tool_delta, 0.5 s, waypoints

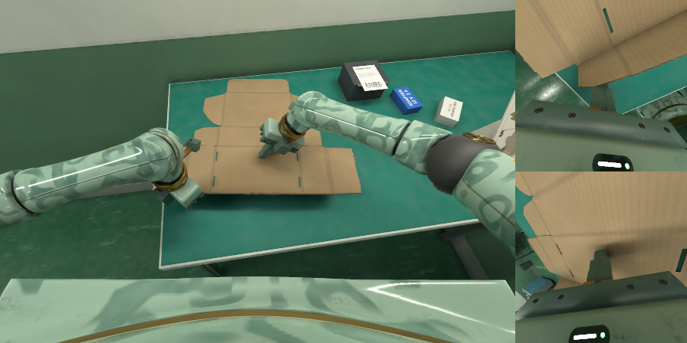R 16 579 388, -50 86 0, 86 50 1, 0. L -172 548 227, 1 100 0, 78 -1 -63, 0. Base. Camera 596, 0 87 49, 100 0 0

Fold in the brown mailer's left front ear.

R499502506500499500500 L562478508500499462500 B500500500
